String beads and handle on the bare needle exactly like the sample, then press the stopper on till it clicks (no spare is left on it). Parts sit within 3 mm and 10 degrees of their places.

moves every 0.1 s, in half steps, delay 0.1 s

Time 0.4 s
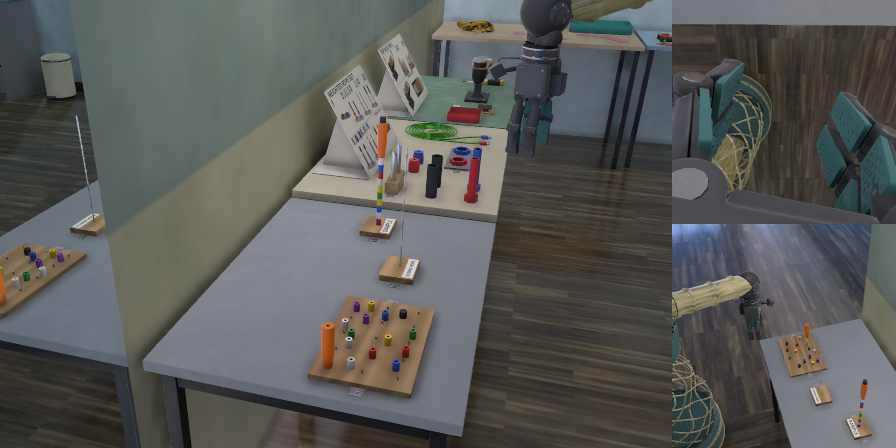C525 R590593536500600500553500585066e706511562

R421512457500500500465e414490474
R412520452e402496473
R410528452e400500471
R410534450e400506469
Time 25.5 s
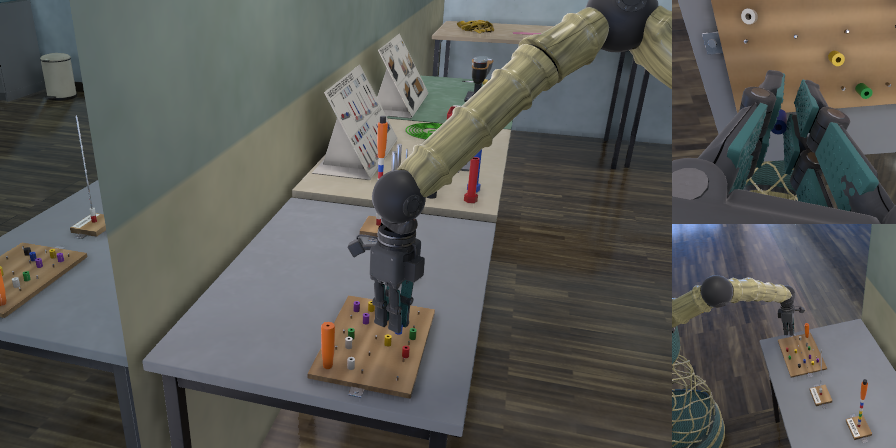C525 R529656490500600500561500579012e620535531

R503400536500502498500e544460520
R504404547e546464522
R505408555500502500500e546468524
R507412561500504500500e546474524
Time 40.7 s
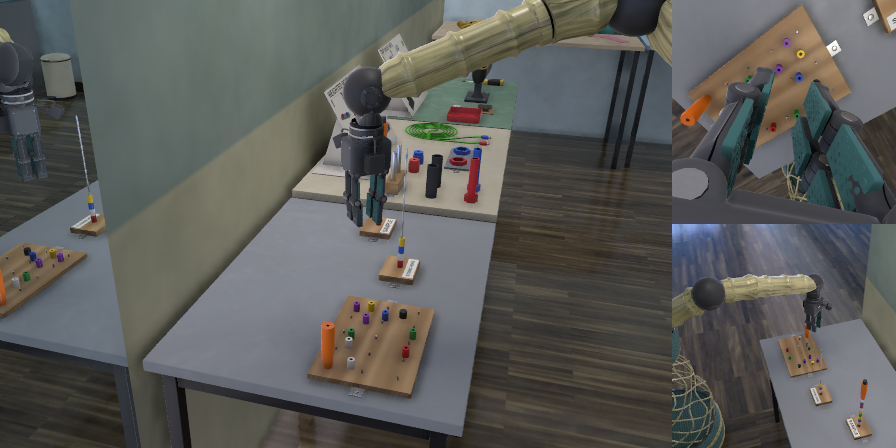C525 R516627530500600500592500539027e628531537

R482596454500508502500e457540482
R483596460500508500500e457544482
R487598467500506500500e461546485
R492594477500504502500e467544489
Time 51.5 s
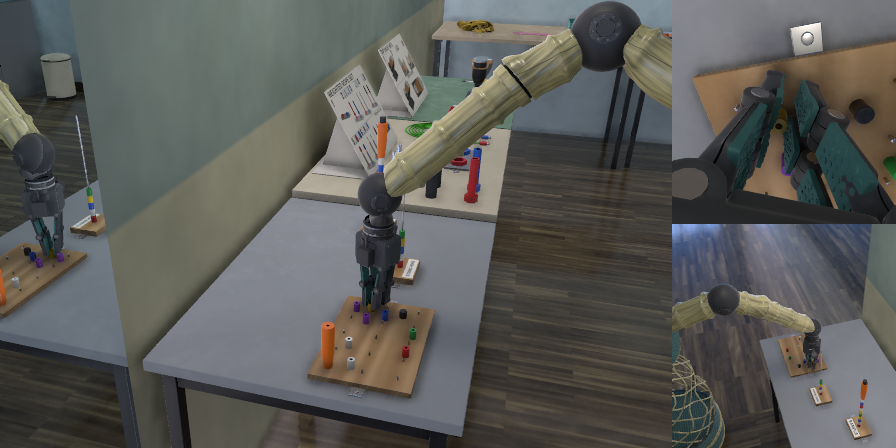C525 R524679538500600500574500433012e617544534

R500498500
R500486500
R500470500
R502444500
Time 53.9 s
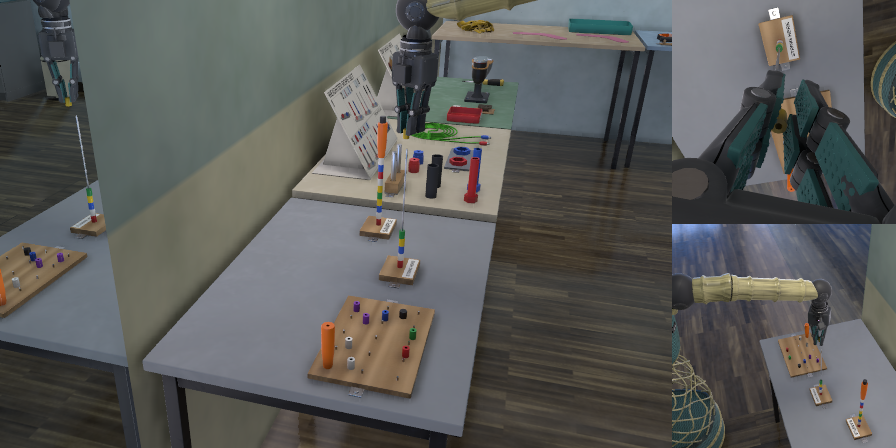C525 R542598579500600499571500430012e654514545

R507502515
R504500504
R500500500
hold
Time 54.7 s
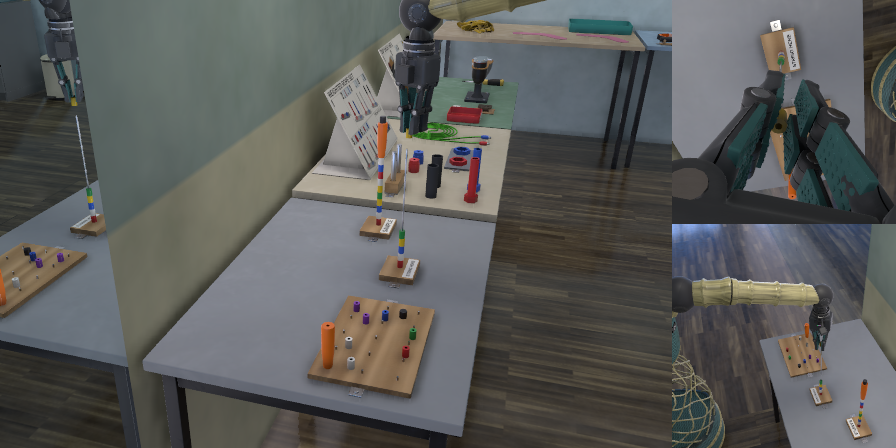C525 R543600583500600500571500430012e655515547

R496524496
R500522498
R500520498
R500524500
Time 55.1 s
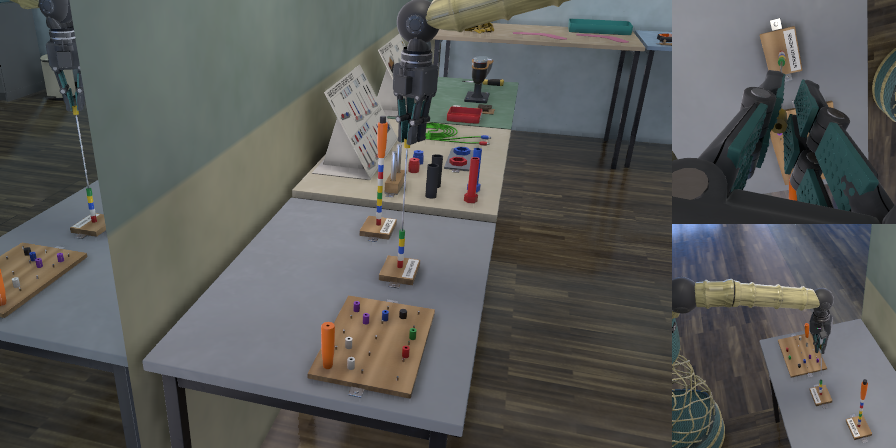C525 R543604583500600500571500430012e654516547

R500526500500500500510e497512510
R500522500
R500516500
R500508498
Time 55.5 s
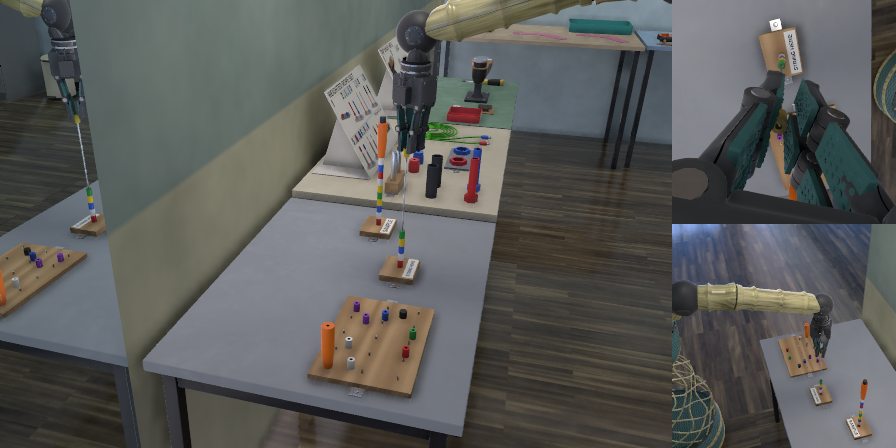C525 R543610583500600500571500430012e653518548

hold
hold
hold
hold
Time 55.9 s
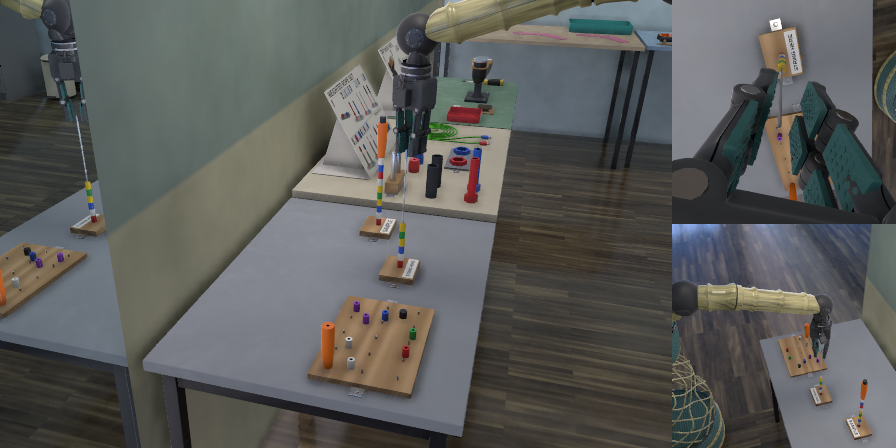C525 R543611583500600500571500430022e653519549

hold
R500486498
R498470496
R494454477
R486450453
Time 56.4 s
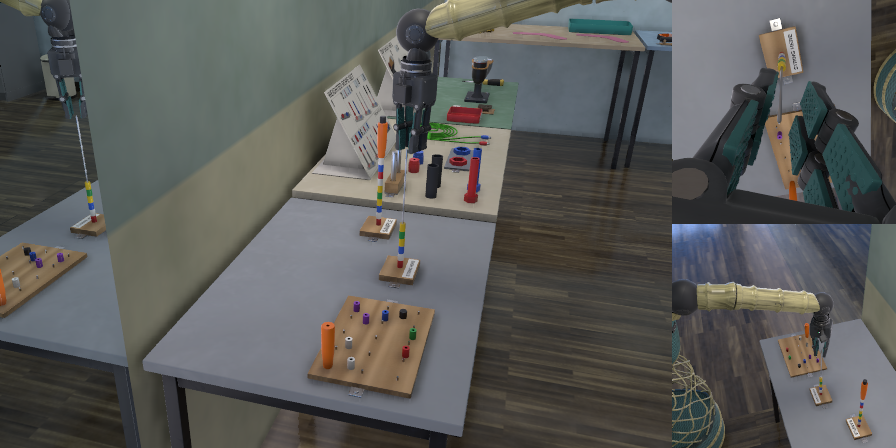C525 R543608583500600500571500430022e653517548

R477466424e491478467
R470490405e483480464
R469510399e475482460
R469516397500502500500e472486457
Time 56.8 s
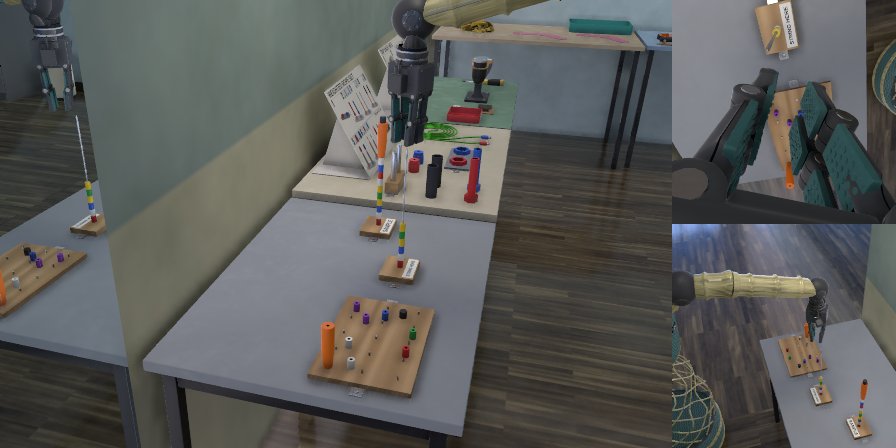C525 R538601568500600500571500430022e651512541

R471524397e470492457
R471530399e468494457
R471536401e463498459
R470542403498502500500e461502460
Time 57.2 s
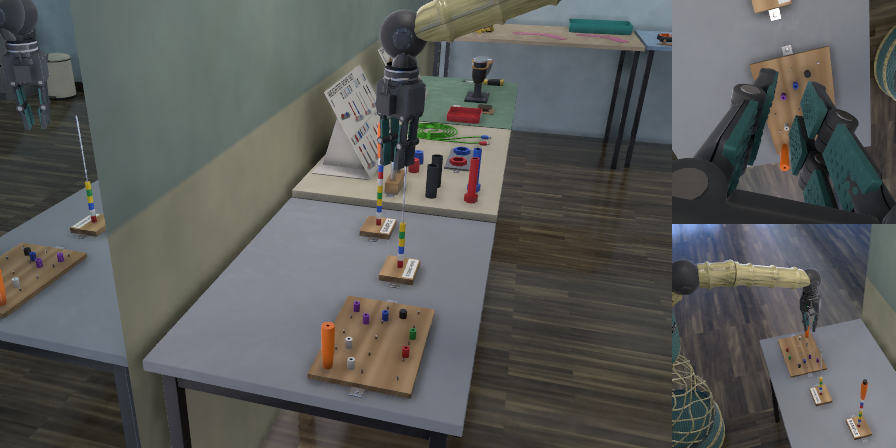C525 R531606546500600501570500429022e645510531

R472548407e459506460
R474552409e459510460
R474558411e457516462
R475562416500502500500e457518462
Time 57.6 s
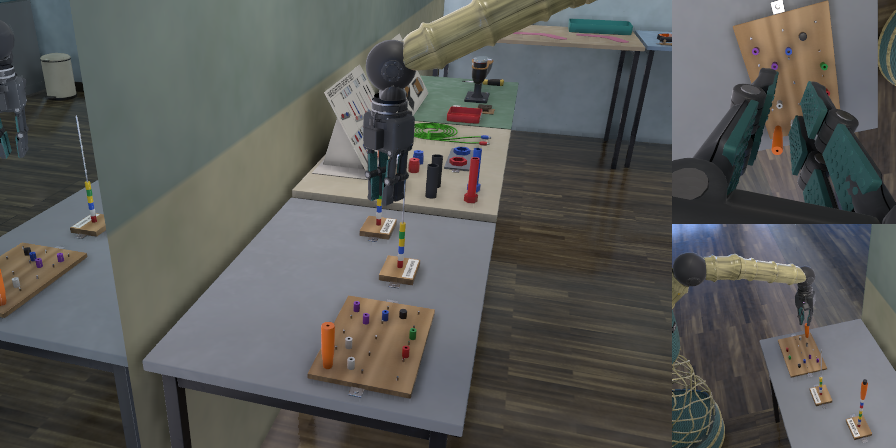C525 R526615528501600500570500428022e636511522

R477570420e455522464
R477576424e453528464
R478580430e453532466
R481582436500502502500e455534468
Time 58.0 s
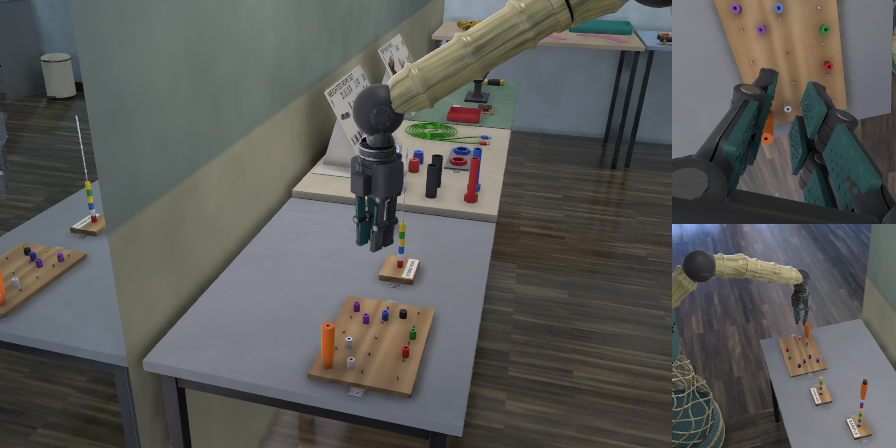C525 R520632508501600500569499428022e625516513

R483588442e454540470
R486594451e452546472
R487594461e456548478
R490590471e461548485
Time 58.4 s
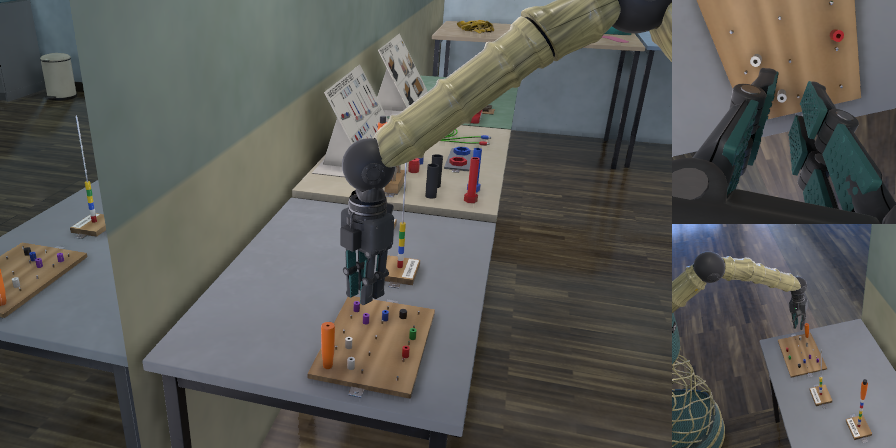C525 R516651495501600500568500427022e615525506

R496578482e469542489
R499562490500502500500e476534494
R499540494
R500524498
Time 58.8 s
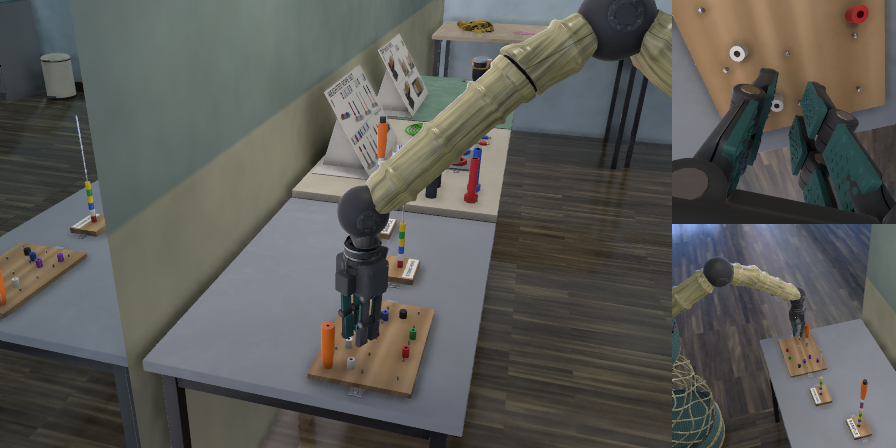C525 R515668490501600500568500427022e607535504

R500510500
hold
hold
hold
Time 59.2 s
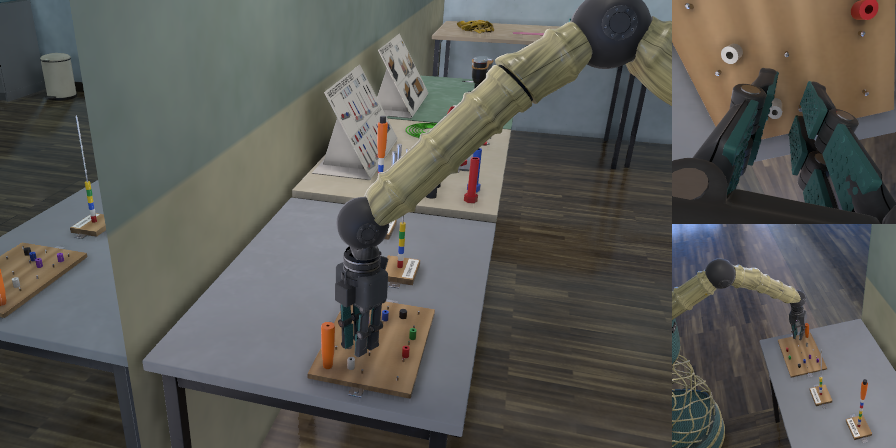C525 R515672490501600500568500426022e606537503

hold
hold
R502498502
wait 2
R500500500
hold
R500502500
R498508500
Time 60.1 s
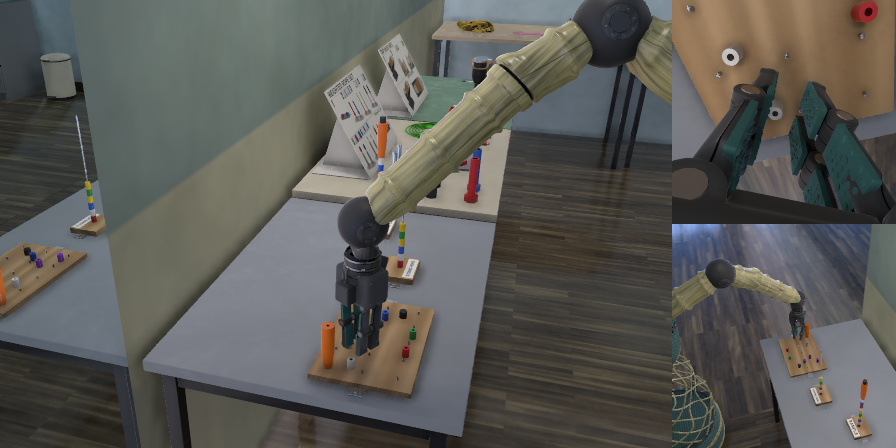C525 R515672490501600500568500426022e606536503

R498516502
R498526502
R498530500
R498526500
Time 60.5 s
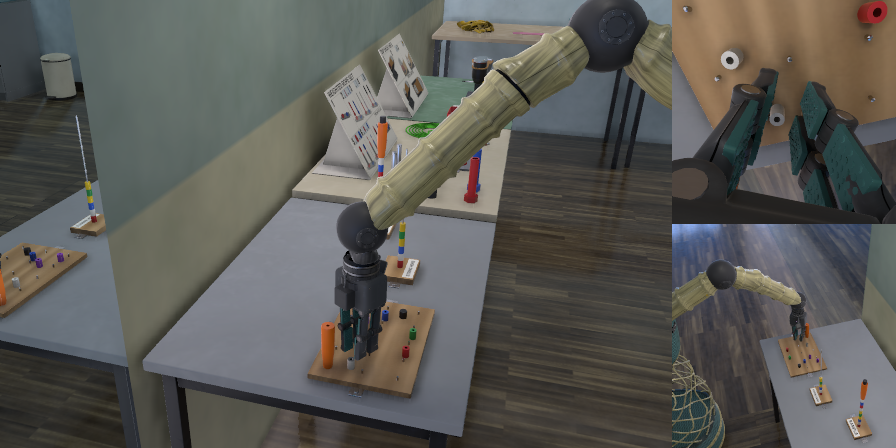C525 R515675491501600500568500426022e605539503

R500514500
R500506498
R500502498
hold
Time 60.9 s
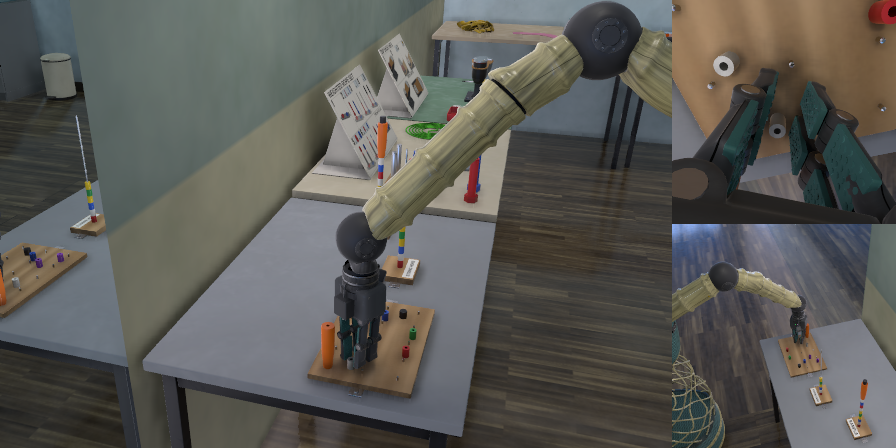C525 R514679491501600500568500426022e603541503

hold
R500500500500500502478
hold
hold
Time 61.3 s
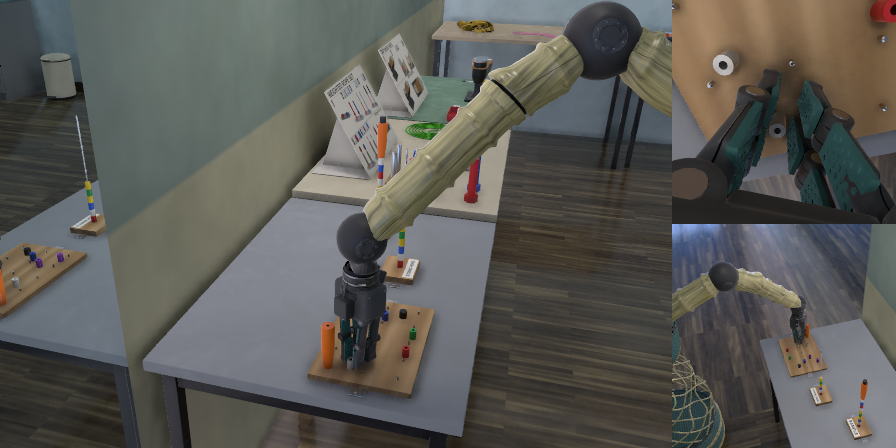C525 R514679491500600500568500426012e603541503

hold
R502496500
R502486500e505494506
R500470500e509486507
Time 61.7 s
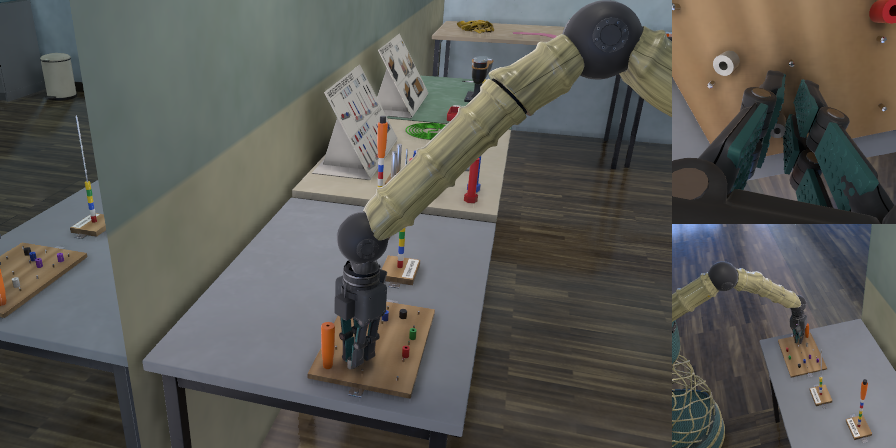C525 R515679491500600500568500426012e604541503

R500442500500498500500e518468504
R500416502e528454504
R503400510500494498500e535448509
R507396517500492498500e541448516
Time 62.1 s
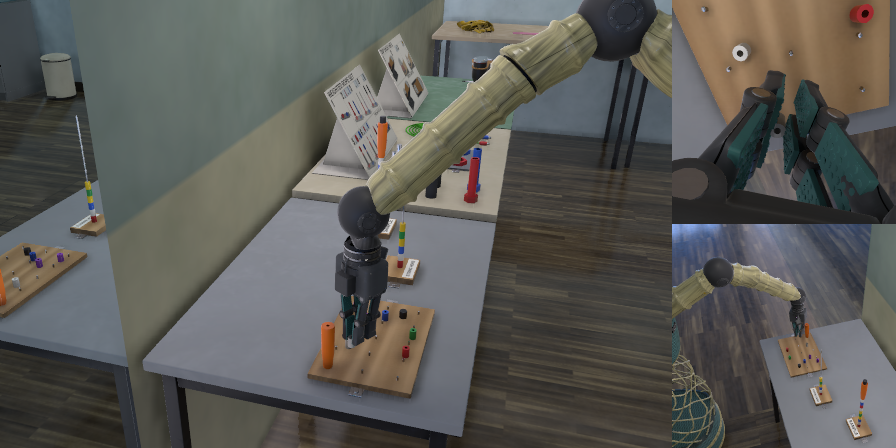C525 R514667491499600500568501427012e608534504

R508396527500490500500e544450522
R509398535500490500500e546454526
R512400543498490498500e545458532
R516404552500490498500e545462534
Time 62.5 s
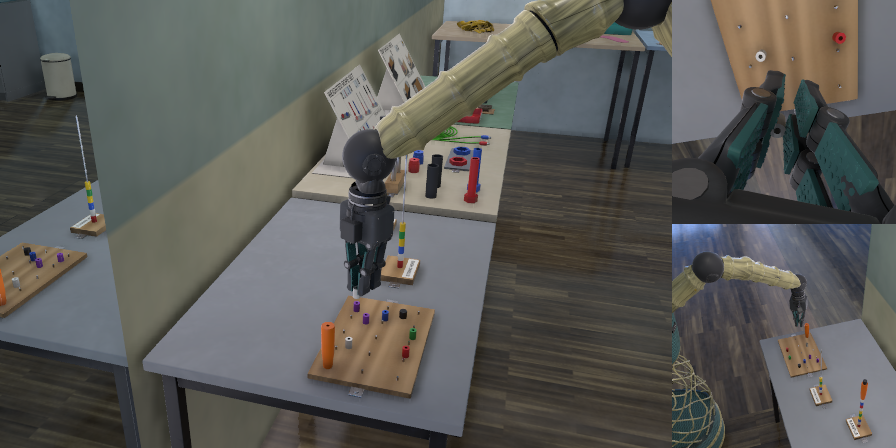C525 R516642497499600500574501433012e618523508

R517410562500490498500
R520416566500490498500
R522422572500490500500
R523428576500490500500e546482544
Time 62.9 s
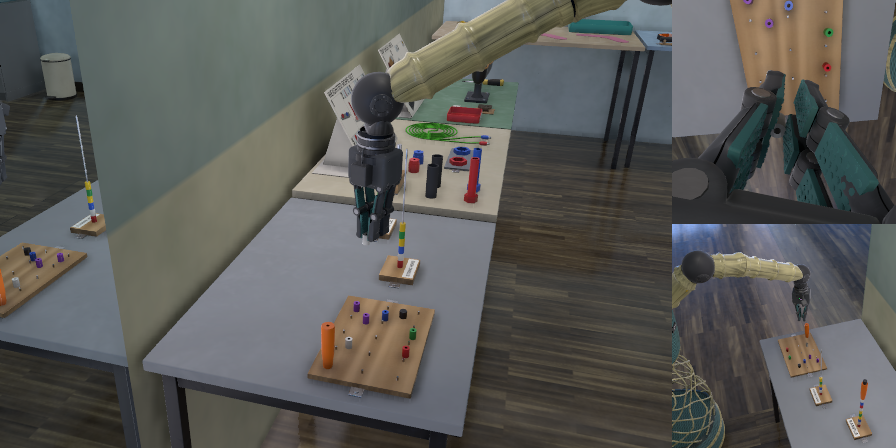C525 R520623511500600500579500439012e628515516

R525434584500490500500e546488550
R524442588500490498500e542494548
R526448591500490498500
R528452593500490500500
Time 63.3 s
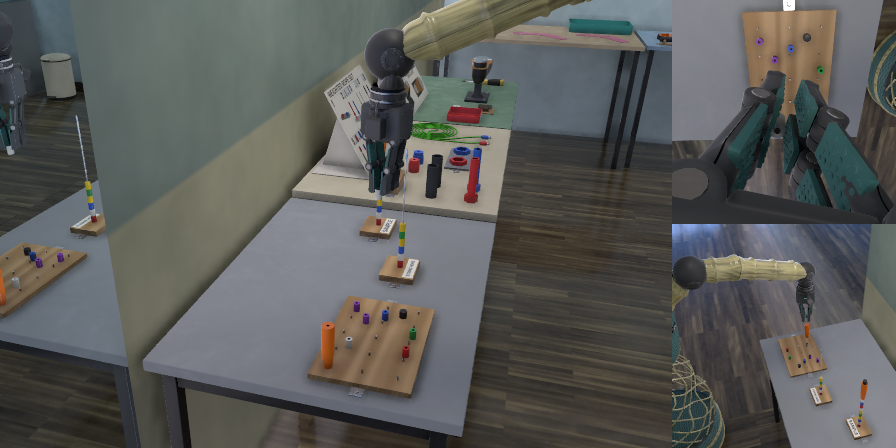C525 R526609530500600500584500445012e638512526

R530458597500490500500e538502545
R529466599500490500500e536508547
R529476603502490498500e532512547
R531480601502490498500e530514545
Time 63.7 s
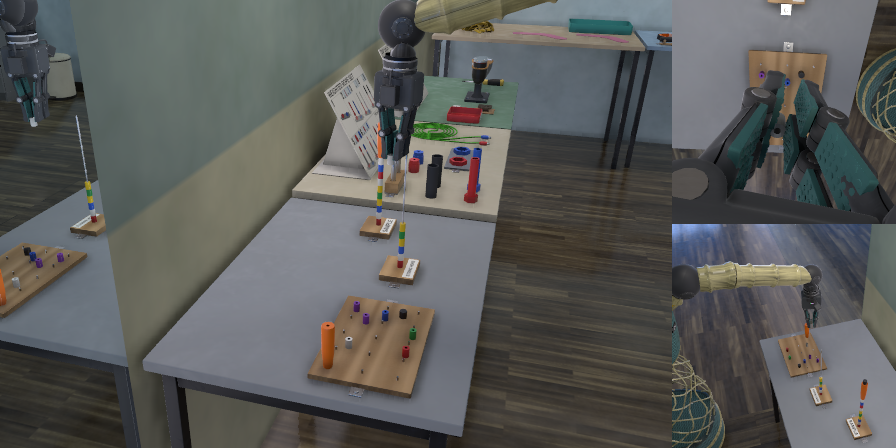C525 R532600551500600499588500452012e647512536

R530486597502490500500e526516542
R530492595500492500500e525518538
R525498584500494500500e519518534
R522502572e516516527
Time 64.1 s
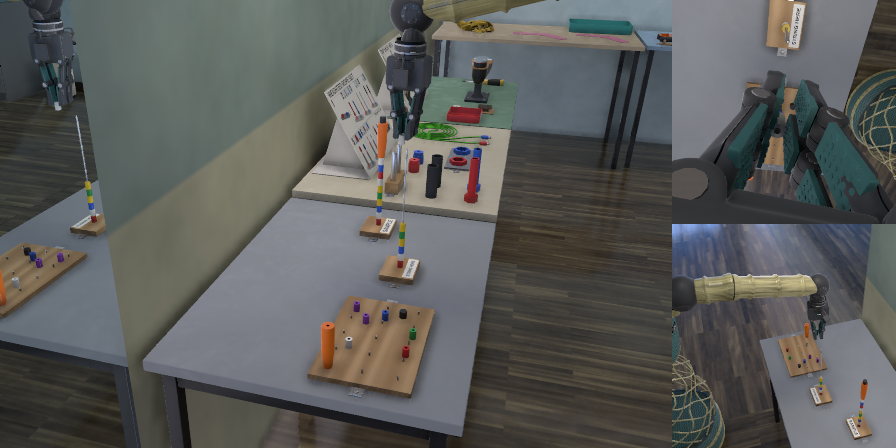C525 R539598572500600499591500458012e653515546

R517502556e510514521
R514502543
R510500529
R505500516
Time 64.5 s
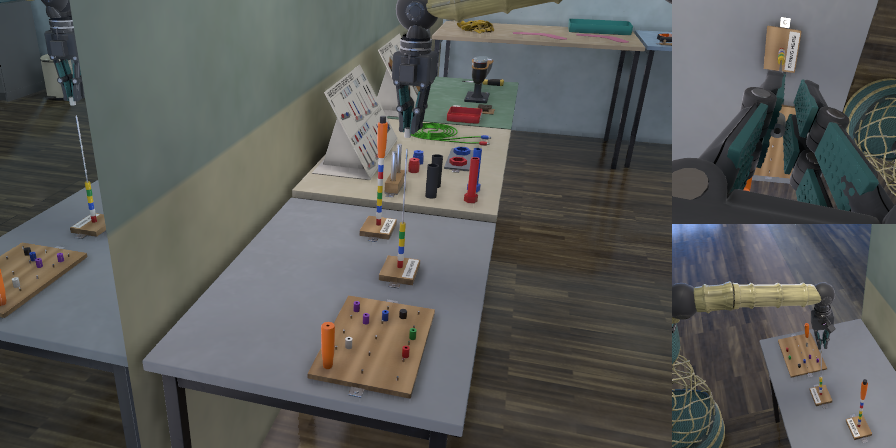C525 R542598583500600500591500458012e656519551

hold
R502500500
hold
hold
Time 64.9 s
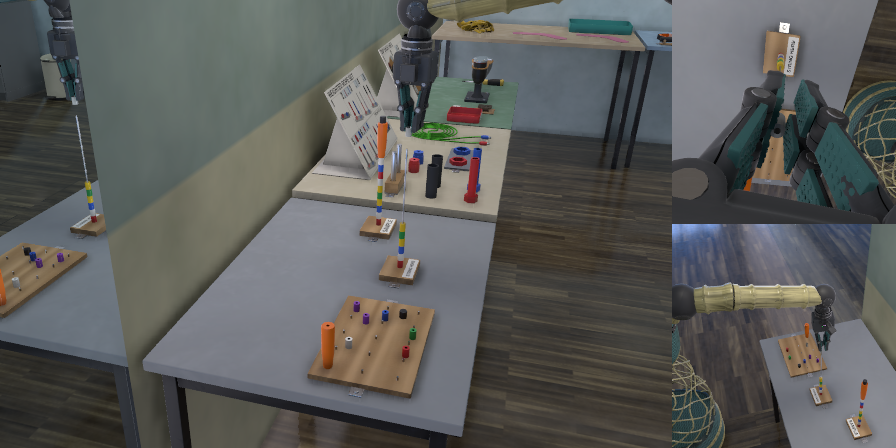C525 R543599586500600500591500458012e656519552

R498508496
R497518492
R497524494
R496526496
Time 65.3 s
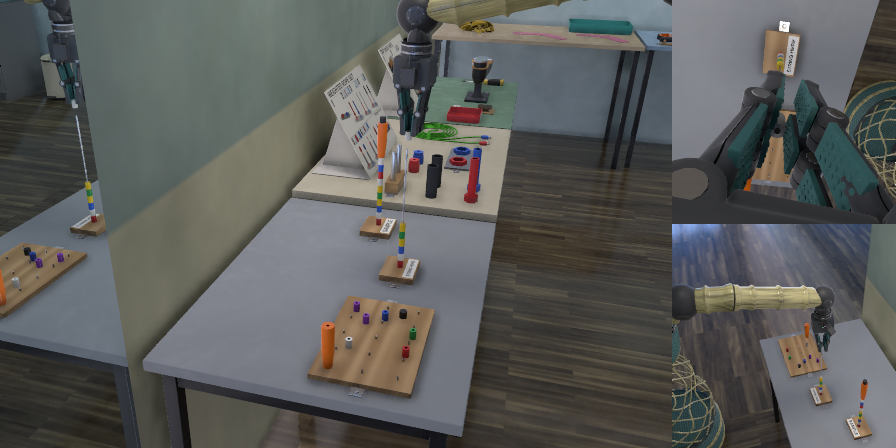C525 R542601585500600500591500458012e656520552

R498524498
R500520498
R500522500
R500526500500500500511e499512510
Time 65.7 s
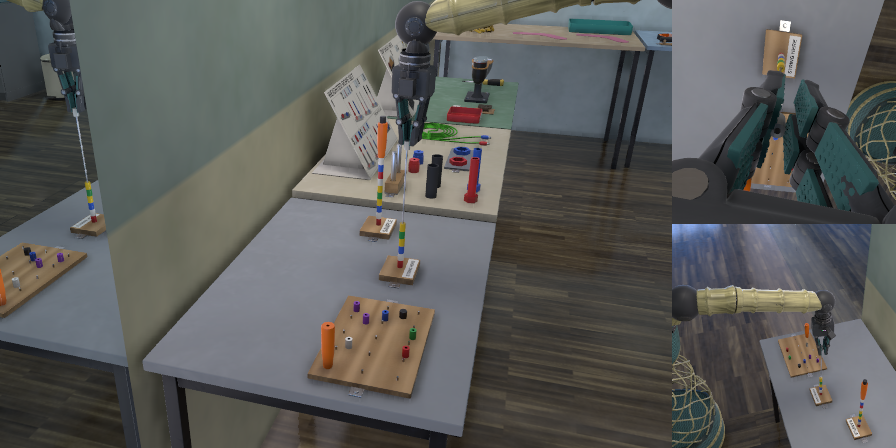C525 R542606585500600500591500458012e655521552

R500524500
R500516500
R500506498
hold
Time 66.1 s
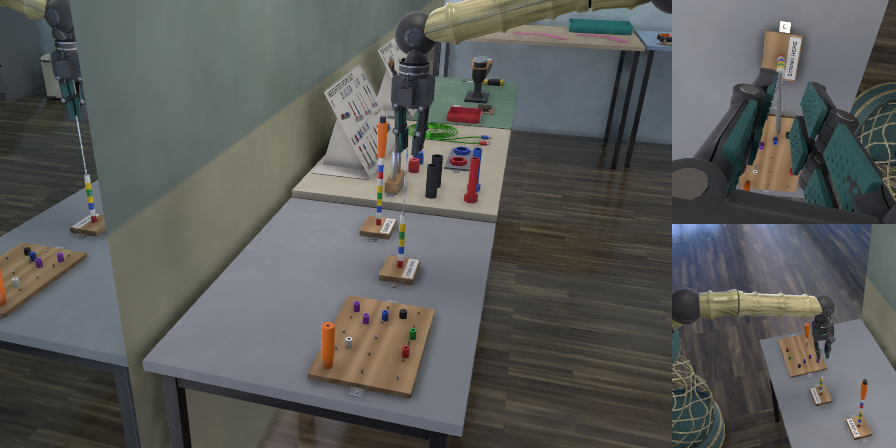C525 R542611585500600500591500458023e654523553

R500500498
hold
hold
hold
hold
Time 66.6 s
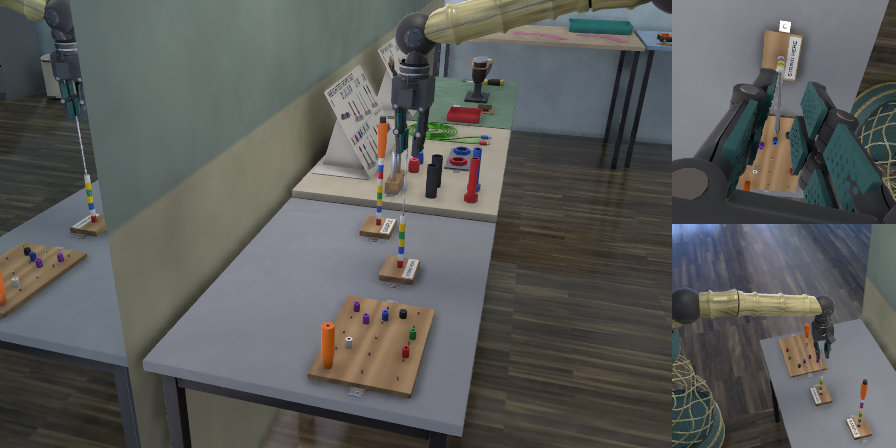C525 R542611585500600500591500458023e654523553

hold
R500486500500500500505
R500472496
R500456478
R498448456
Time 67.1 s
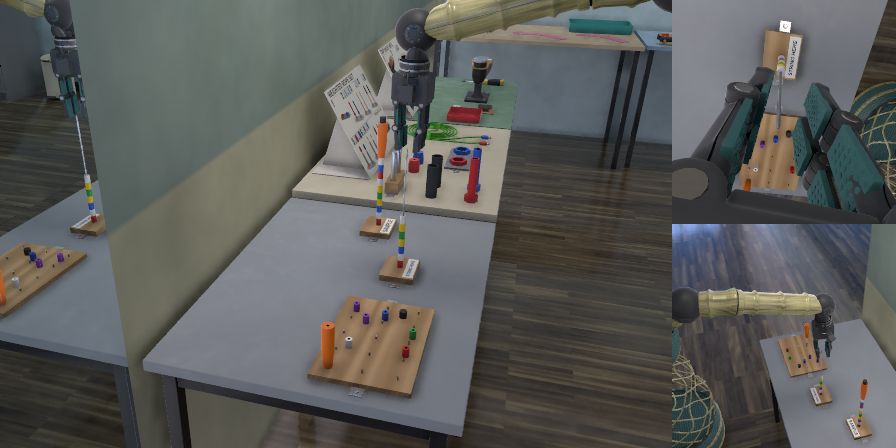C525 R542608584500600500591500458028e655522553

R494464427502496500500e508470475
R492490403500492500500e504472474
R493512395500490500500e498474472
R493518397500488500500e494478471
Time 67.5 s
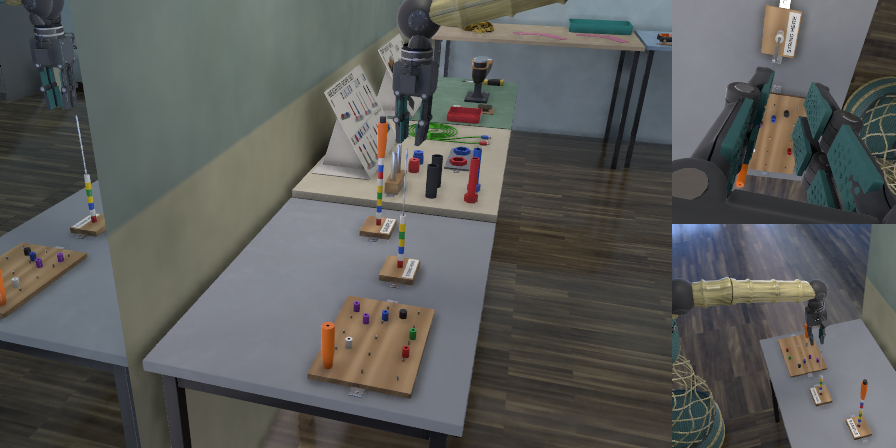C525 R541601570500600500592500461028e656515547

R495528397500488500500e488484473
R495536399498488500500e484488475
R494544403498488498500e478494476
R492550407500490500500e474498478
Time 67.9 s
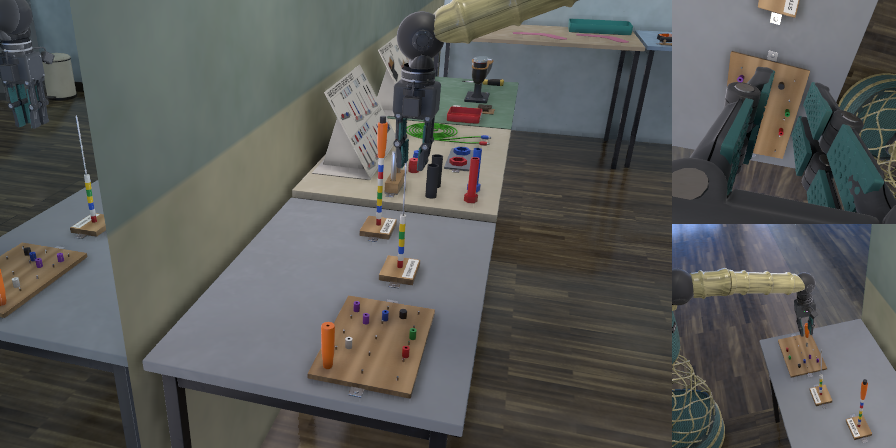C525 R540607548500600500595500469028e654511541

R492556411500490500500e472502479
R496560413498488500500e468506479
R495568419498488500500e466512479
R494572425498488500500e462516479
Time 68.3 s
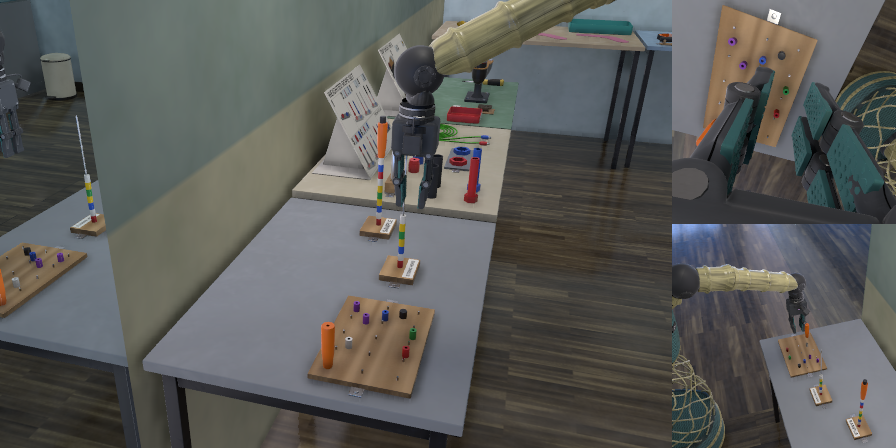C525 R539619528500600501597500477028e647511536

R494578429500490500500e460520480
R496580433500490502500e455524482
R497588442500488500500e453530484
R496590449500488500500e451534484
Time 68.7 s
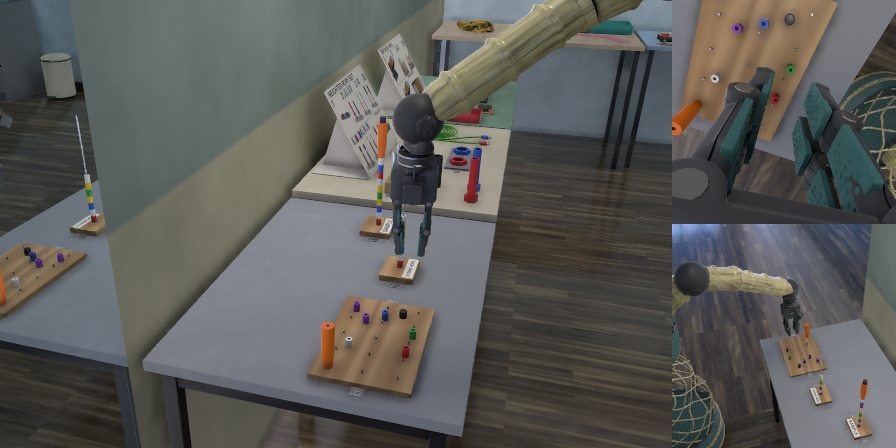C525 R538636512500600501599500485028e638515531

R496594457498490502500e453538486
R497592464498490502500e455542488
R498588474500492500500e457542490
R497582484e461540493
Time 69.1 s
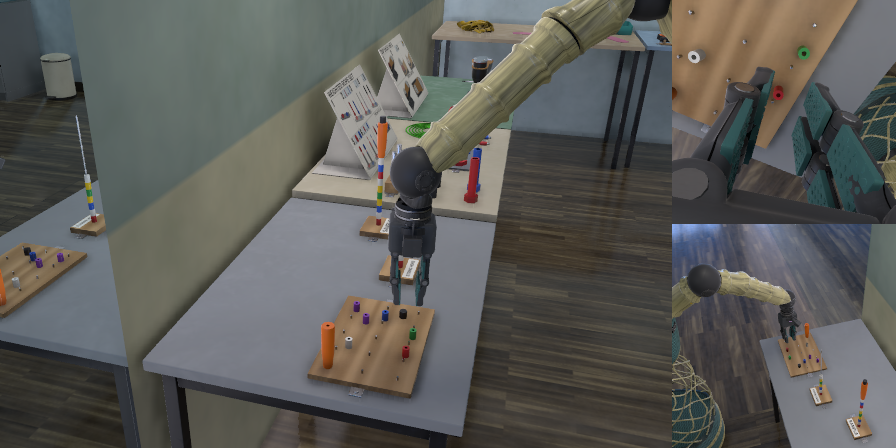C525 R537657503500600500600500494028e627524527

R499570492500498502500e468536495
R500560496e476532498
R502546500
R500536500
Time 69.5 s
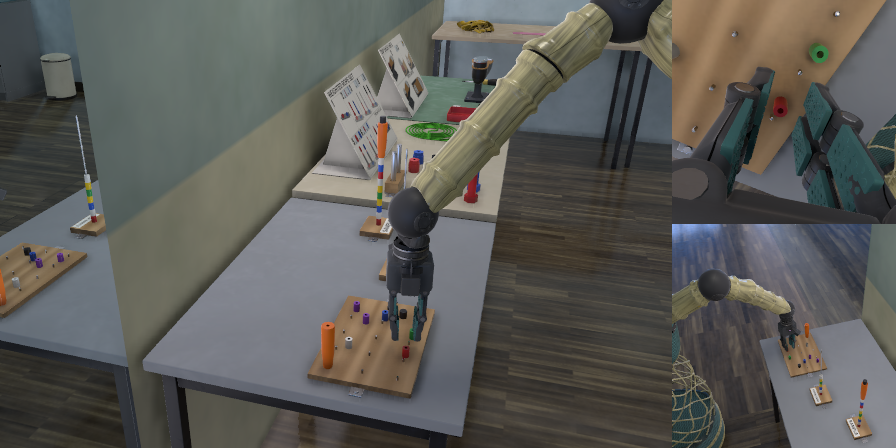C525 R536671500500600500600500496028e620532526

R500524500
R500514500
hold
hold
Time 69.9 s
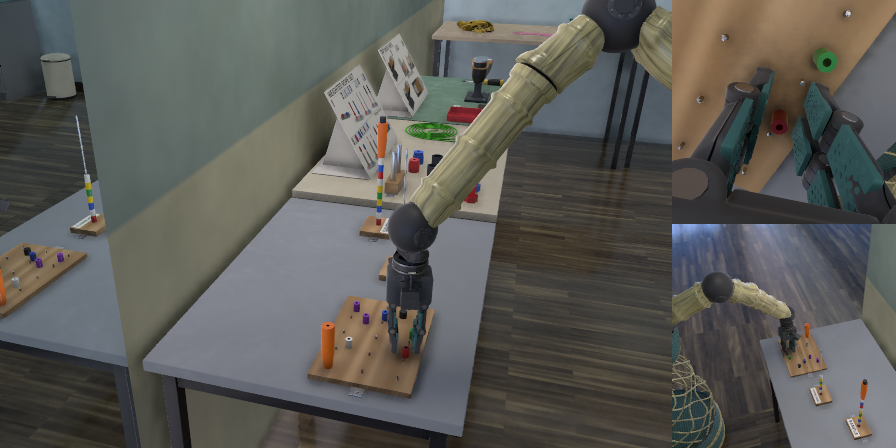C525 R537678500500600500600500496028e617535526

hold
R500500500500500500472
hold
hold
hold
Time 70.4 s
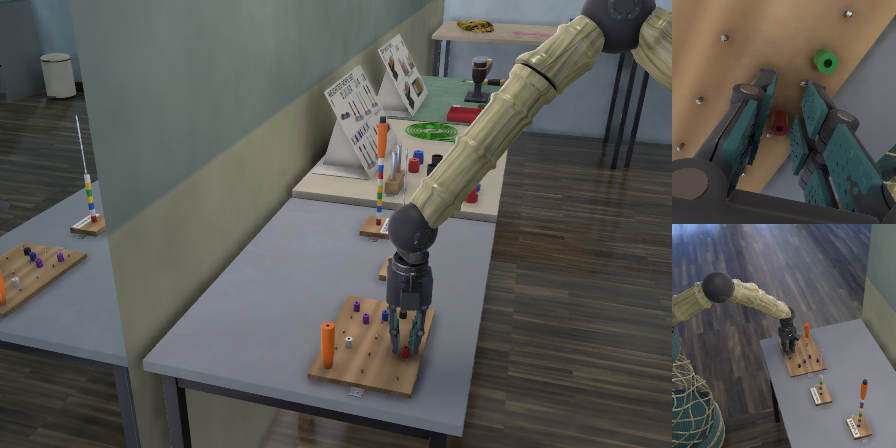C525 R537679500500600500600500496014e617535526

hold
hold
R500492498
R500480498
R500456500
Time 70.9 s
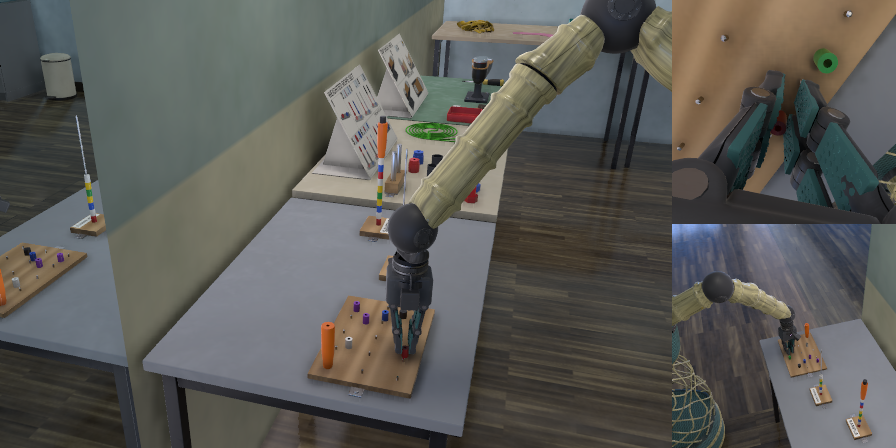C525 R537678500500600500600500496012e617535525

R500428502e531464509
R502408504500496498500e541458516
R501398510500494498500e547454516
R500394518500494500500e551456518
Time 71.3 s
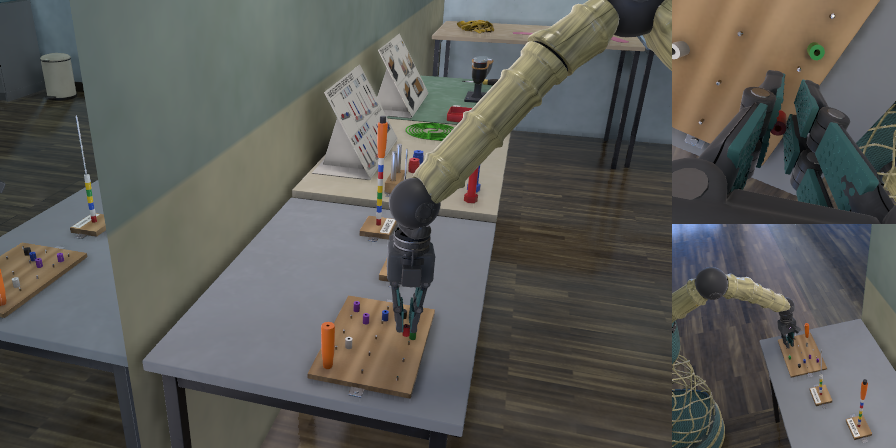C525 R536667501500600500600500497012e624527527

R500394526500492500500e552460521
R501396536498492498500e550466522
R500400544498492498500e548472524
R501406552500492498500e548478528
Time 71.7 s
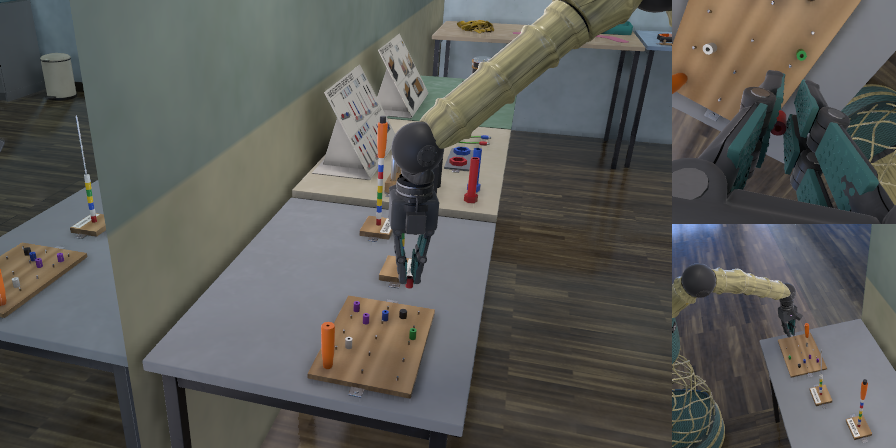C525 R537641507500600500600500503012e635518531

R503410560500494500500e546482528
R502416568500494500500e544488528
R502422574500492500500e538492527
R501428580502492498500e534498529
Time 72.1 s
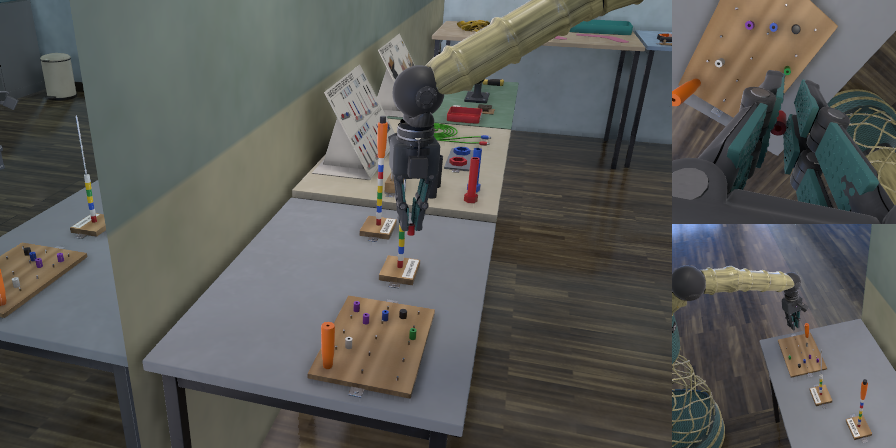C525 R537621520500600500600500508012e646514537

R502434587502492498500
R504444591500494500500
R504450595500494500500
R503458599500492500500e517518534
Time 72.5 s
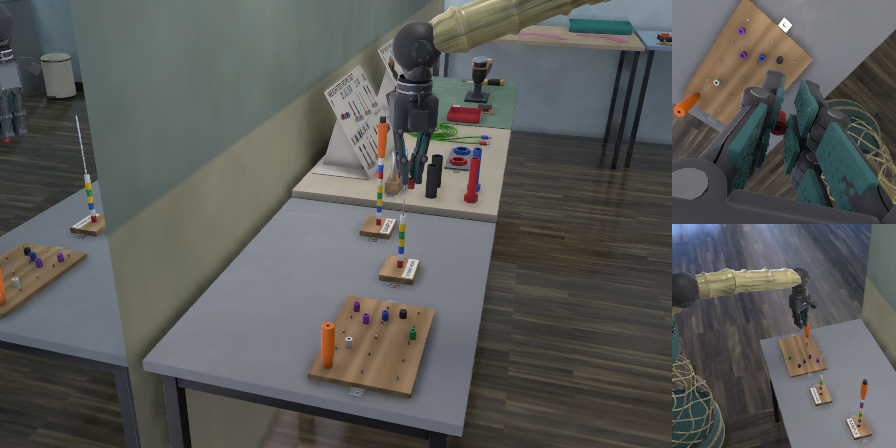C525 R537607538500600500599500514012e653514544

R501466602502492500500e513524535
R503476605502494500500e509524531
R503484603502494500500e504526526
R504490593502494500500e500526524
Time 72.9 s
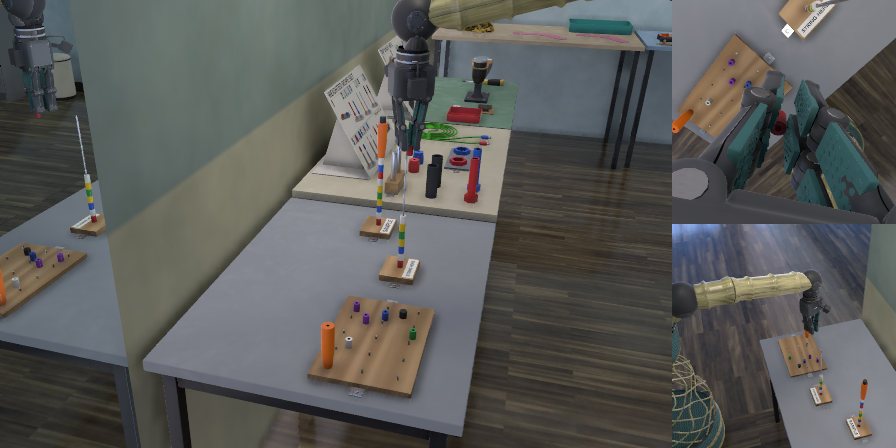C525 R538599561500600500598500519012e656519551

R503498581e498524522
R502500566
R501502552
R501502538
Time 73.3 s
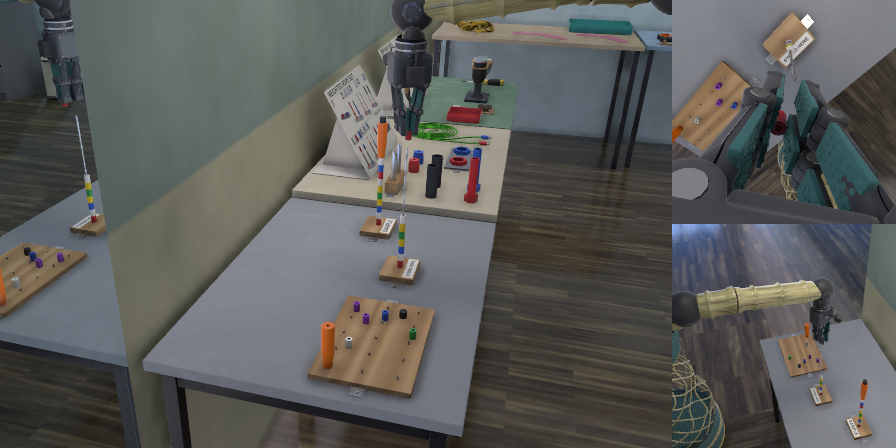C525 R539598579500600500598500522012e656524556

R502502524
R501500512
hold
hold
